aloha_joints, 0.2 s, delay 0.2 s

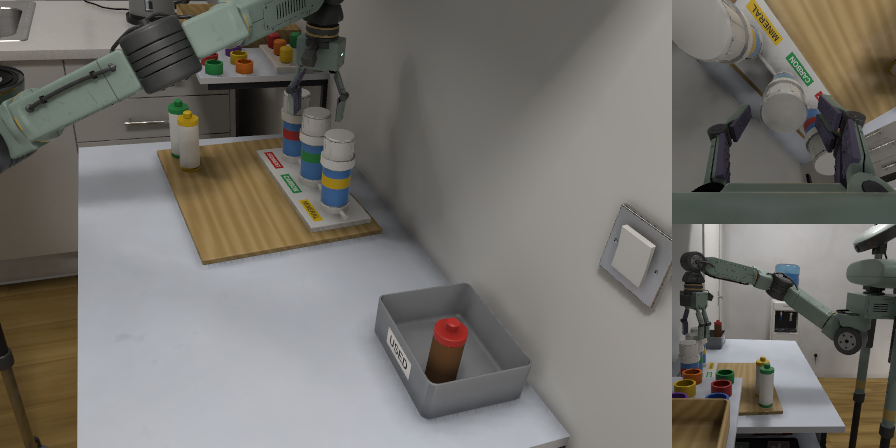R joints 35 121 -93 67 -61 99 160, 813 21 189, 0 0 -100, -80 60 0, 82. Torso joints 612. Base. Camera 427 -1079 652, 32 78 -53, 94 -33 8
[0.607, 2.105, -1.626, 1.168, -1.056, 1.725, 2.798, 0.69, 0.612, 0.000, 0.000, 0.000]

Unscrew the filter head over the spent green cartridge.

[0.624, 2.072, -1.626, 1.219, -1.082, 1.691, 2.845, 0.69, 0.612, 0.000, 0.000, 0.000]
